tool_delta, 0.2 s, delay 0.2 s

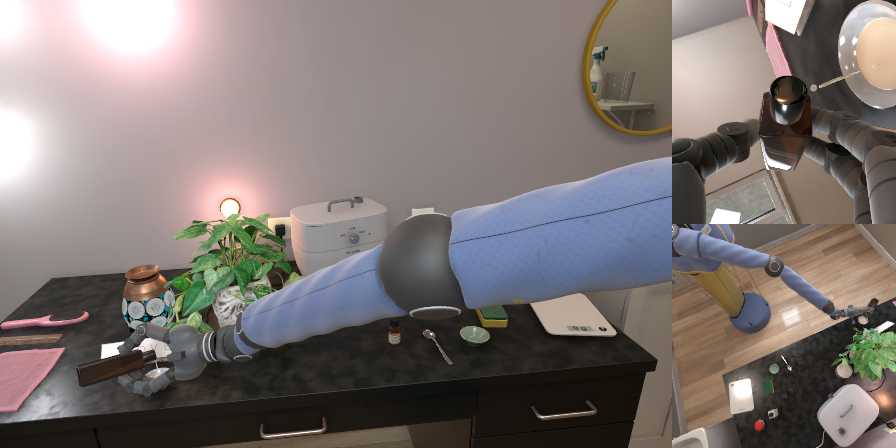R -461 573 778, -97 24 10, 18 90 -41, 35, tips 0 -29 176, 15 28 178, -15 29 178. Camera 670, -1 33 94, 100 4 0

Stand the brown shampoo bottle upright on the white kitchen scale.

R498504501481511477485t500520493i500484495m500484495
